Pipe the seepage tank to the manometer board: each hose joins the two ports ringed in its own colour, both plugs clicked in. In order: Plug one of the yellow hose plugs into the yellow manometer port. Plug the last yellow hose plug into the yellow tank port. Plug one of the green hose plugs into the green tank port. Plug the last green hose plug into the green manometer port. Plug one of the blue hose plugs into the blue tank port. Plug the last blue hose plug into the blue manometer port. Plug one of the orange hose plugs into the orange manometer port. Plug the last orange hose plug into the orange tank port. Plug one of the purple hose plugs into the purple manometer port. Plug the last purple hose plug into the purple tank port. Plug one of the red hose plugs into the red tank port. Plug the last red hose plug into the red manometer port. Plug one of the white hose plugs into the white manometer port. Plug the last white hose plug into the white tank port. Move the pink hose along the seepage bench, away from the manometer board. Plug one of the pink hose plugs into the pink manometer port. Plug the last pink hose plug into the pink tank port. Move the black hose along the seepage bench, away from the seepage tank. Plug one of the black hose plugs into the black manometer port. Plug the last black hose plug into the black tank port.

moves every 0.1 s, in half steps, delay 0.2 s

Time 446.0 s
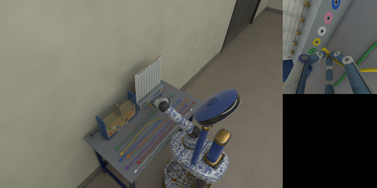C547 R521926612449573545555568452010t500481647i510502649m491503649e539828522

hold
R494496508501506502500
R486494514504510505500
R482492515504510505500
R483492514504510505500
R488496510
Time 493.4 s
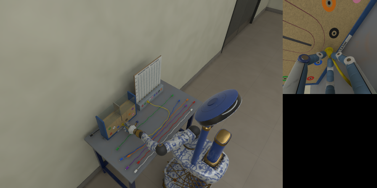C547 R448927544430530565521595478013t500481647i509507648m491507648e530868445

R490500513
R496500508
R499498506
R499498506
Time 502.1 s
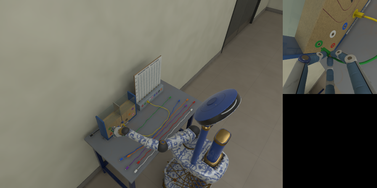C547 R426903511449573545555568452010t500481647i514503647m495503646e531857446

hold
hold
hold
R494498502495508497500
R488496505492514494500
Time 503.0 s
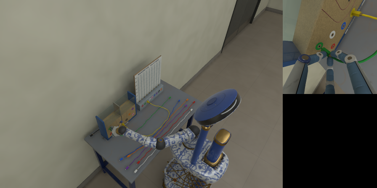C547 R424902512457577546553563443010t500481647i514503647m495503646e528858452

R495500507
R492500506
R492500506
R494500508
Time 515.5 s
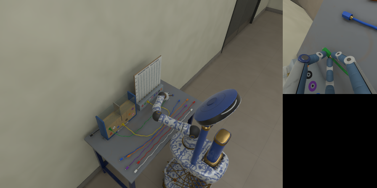C547 R561924638529574560465567434011t500481647i510505649m491504648e526857521

R452492433499458496500e517408452
R452496433499460496500e520422455
R452496436499458493500e511450454
R451496442499458493500e496482449
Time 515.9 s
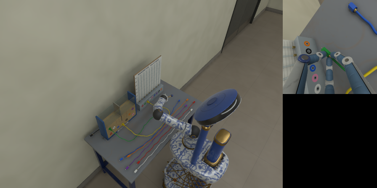C547 R552920627512574566485567428011t500481647i509504650m490504649e528842512

R450496446499458493500
R449496449501458494500
R449496451500456497500
R450496456500456500500
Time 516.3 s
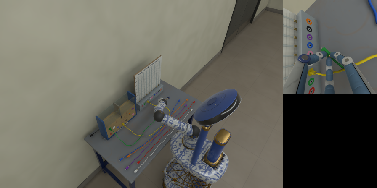C547 R541920614495574567510567427011t500481647i509504650m490504649e528836501

R448496460501458502500
R448500463500458503500e493512485
R448506475498458504500
R448514494497458503500
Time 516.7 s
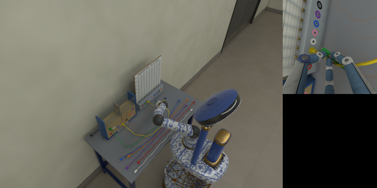C547 R528919603472573562536568436011t500481647i509504650m490504649e526838493

R452524514495462504500
R456528529495468504500
R463526534498476504500
R473518527500486503500
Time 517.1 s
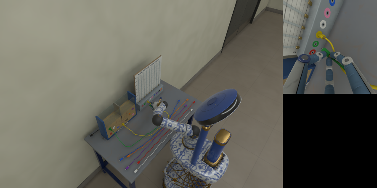C547 R518922602456573552550568446011t500481647i509504650m490504649e525841498

R484508516498494501500
R492502506
hold
R500500500501500502500
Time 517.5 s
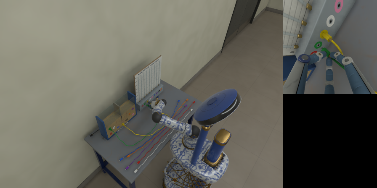C547 R512926607449573545555568452011t500481647i509504650m490504649e525845507

hold
hold
hold
R493494504496504495500
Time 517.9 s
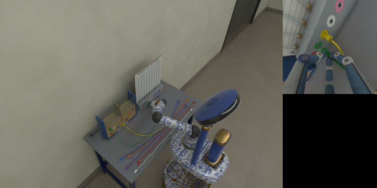C547 R511926607449573545555568452011t500481647i509504650m490504649e525845508

R485488507492506491500
R486488509
R491494508
R494498508500502500500
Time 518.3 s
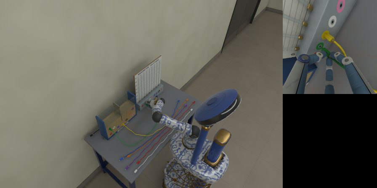C547 R509924608453576544556565448011t500481647i509504650m490504649e525844507

R492500506
R492500506
R492500506501500502500e497510503
R495502504510500512500e495514497
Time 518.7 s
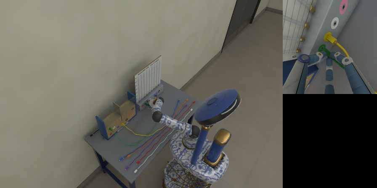C547 R508924610453577544556564448011t500481647i509505650m490504649e526844508

R497502500519500523500
R500502500524500529500
R500502500526500531500
R498504501527500529500
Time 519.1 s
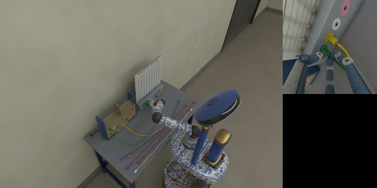C547 R508924610446567550549574453012t500481647i509507650m490506650e525846507

R498504501527500529500
R498502504527500529500
R498502504526498531500
R498502504518500521500
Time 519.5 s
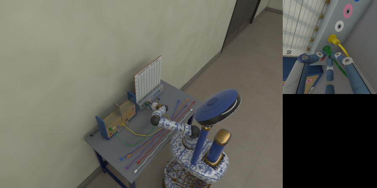C547 R508924610434545561532589468012t500481647i509507650m490506650e522855506

R495500504509500511500
hold
hold
hold
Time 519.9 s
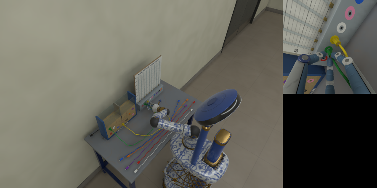C547 R508924609430531564521595478012t500481647i509507651m490506650e521862508

R492500506
R488500510
R486498514
R483498517
R481498518
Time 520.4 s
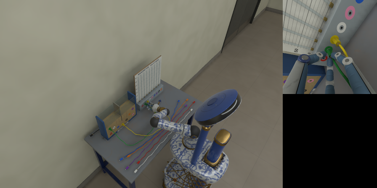C547 R508924610430531564521595478012t500481647i509507651m490506650e521863508

R481500518
R480498517
hold
hold
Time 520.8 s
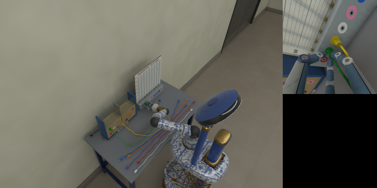C547 R507924610430531564521595478013t500481647i509507651m490507649e521863508

R489500512
R495500507
R497500503
R497498503
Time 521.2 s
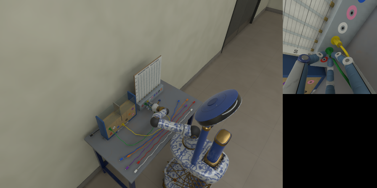C547 R507924610430531564521595477013t500481647i509507651m490507649e521863508

R497498503
hold
hold
R512492490t500502500i506502495m494502497
R529482476t500498500i511505494m489505496
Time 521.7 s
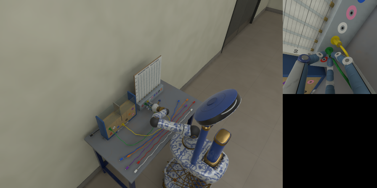C547 R507924610430530564521595478012t500481647i510506651m490506649e521863508

R538462461502498499500i513506495m487507497
R533440452500494497500i507504500m493504500
R509420443496484493500i502501502m498501501
R482406434495474488500
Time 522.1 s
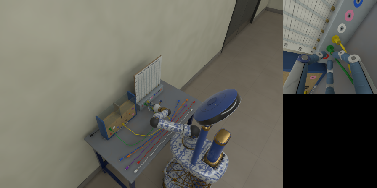C547 R513919604429530564522595479026t500479647i519510644m482511645e521857503

R460406424493468485500
R449424415493464482500i499500500
R444458401493464482500e517460426
R440492391494464484500
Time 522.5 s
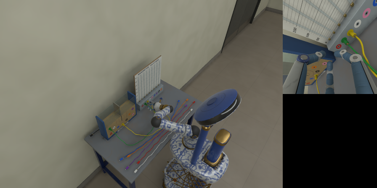C547 R509903591423538551532593480028t500479647i519511647m481511646e523844494

R435510385496466485500
R436514386497466487500
R441514385497466487500e515500428
R444516386498466488500
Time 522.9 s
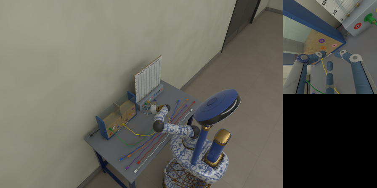C547 R497899568418549529547587486027t500479647i519511646m481511646e526838477

R445516381499466490500
R447516380502468493500
R451516382502468493500e526508431
R450516380502466493500e526512434
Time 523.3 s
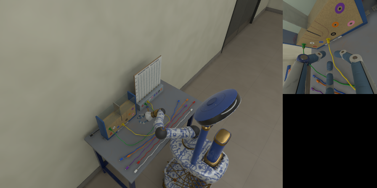C547 R483903540418557506557582500027t500479647i519511646m481511646e532838458

R453516381501466492500e528508443
R454516379502466490500e530504449
R456516378502466490500e528506453
R457516377501466489500e525508461
